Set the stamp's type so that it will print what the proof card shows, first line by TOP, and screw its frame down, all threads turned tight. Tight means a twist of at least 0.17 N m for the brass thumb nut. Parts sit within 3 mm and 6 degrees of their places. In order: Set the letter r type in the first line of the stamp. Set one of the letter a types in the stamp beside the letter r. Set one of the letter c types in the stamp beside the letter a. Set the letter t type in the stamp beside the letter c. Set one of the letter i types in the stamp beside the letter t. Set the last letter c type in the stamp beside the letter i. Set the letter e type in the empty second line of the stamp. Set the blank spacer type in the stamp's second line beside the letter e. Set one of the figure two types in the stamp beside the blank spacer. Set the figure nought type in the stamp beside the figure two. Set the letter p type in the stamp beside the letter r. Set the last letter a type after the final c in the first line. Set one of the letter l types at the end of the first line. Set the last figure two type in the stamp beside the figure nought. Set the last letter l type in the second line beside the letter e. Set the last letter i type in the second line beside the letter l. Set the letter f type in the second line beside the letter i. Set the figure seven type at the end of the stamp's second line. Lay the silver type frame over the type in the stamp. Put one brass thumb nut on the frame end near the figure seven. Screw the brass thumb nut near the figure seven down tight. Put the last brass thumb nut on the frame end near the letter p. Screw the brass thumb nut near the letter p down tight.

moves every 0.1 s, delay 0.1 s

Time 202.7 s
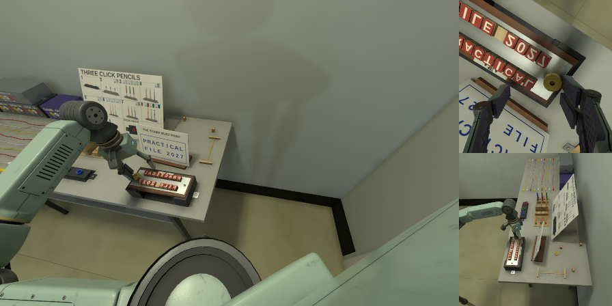C549 R419621338514599505407515467071e403579247

R501501482e500507482
R509500467e502509469
R512499476
R510498496
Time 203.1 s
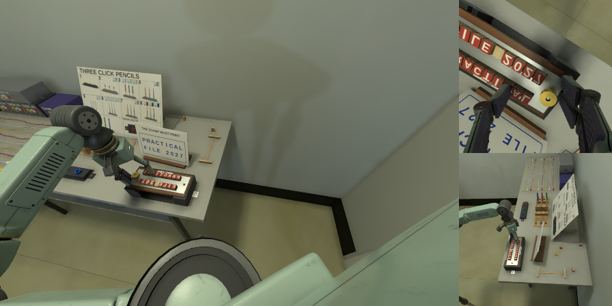C549 R421621330515599506407516468070e403582240

R504502511
R498501520
R496500524
R495500523
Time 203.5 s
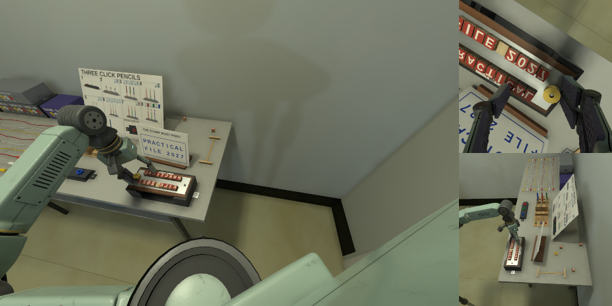C549 R421621334514599505407515467071e403581243

R493500515
R494500502
R501500482
R509499468
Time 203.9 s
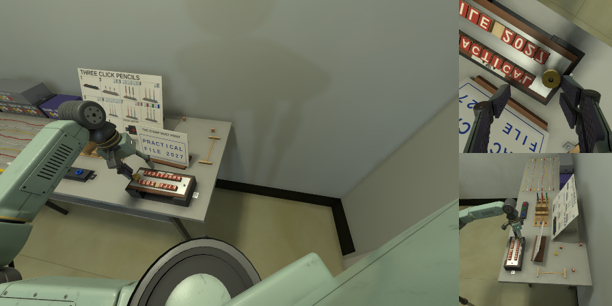C549 R418621338515599505407516468070e402581247

R512499476
R511500494
R504500511
R498500519
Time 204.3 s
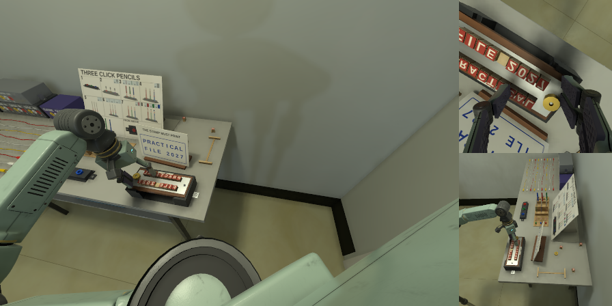C549 R422621330514599506407515467071e403582239

R496500524
R495500524
R493500515
R494500502
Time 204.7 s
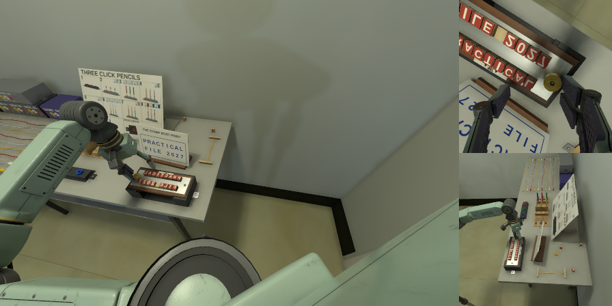C549 R419621338515599505407515467071e403580247

R501500482
R508500467
R508500475
R503500491
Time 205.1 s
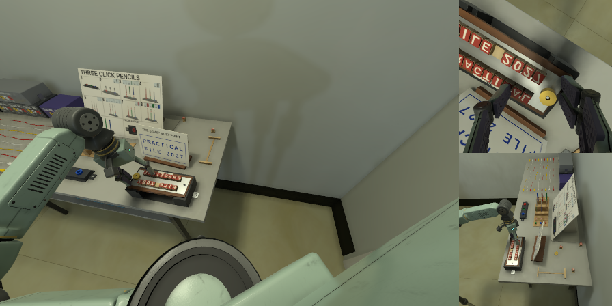C548 R421621330515599506407516468070e403581241

hold
hold
R505499501
R508500504
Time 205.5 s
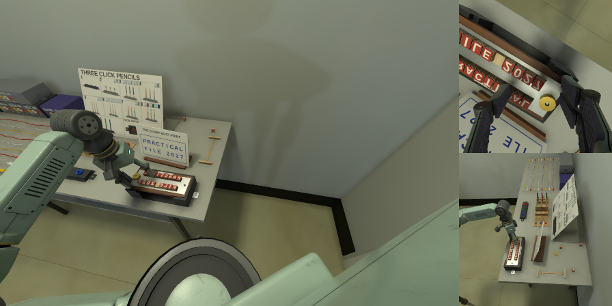C549 R421621329515599506407516468070e403582238

R503500512
R498500520
R496500524
R495500523
